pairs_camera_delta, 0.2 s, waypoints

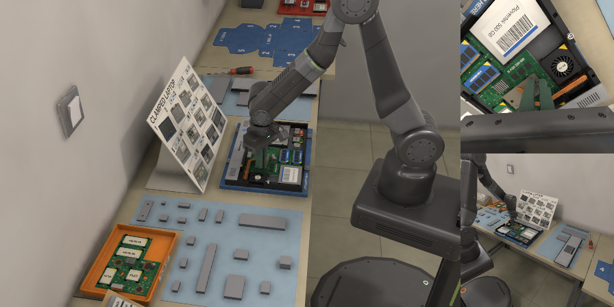R 92 28 1448, 2 80 60, -70 45 -56, 7. Base. Camera 1744, -2 -80 -60

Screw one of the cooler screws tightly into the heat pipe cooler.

position x=+0 y=+0 z=+0 rotation rx=+0.0 ry=+0.2 rz=+0.1 grip=+15 | base forward=+0 left=+0 turn_left=+0.0
